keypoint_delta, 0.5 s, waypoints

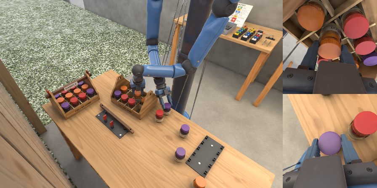R 186 856 784, 31 77 -56, -88 0 -48, 49. L -18 815 865, -2 98 17, -99 0 -12, 49. Base. Camera 1759, 1 69 72, 100 -1 0

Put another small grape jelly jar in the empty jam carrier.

R500500500491500495510499506 L501532502489500496509500499 B500501500
